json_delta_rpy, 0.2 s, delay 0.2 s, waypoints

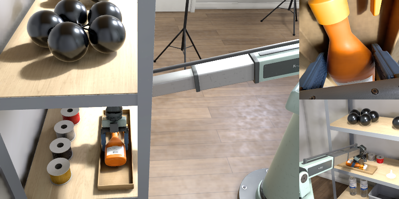R 619 657 27, -30 30 -91, -71 -71 0, 79. Camera 8 1196 915, 50 -61 -62, -76 -65 2

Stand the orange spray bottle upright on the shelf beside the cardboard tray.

{"arm": {"position": {"x": 0.1, "y": 0.1, "z": 32.0}, "rotation": {"roll": 0.1, "pitch": -0.1, "yaw": 0.0}, "grip": 0.73}}
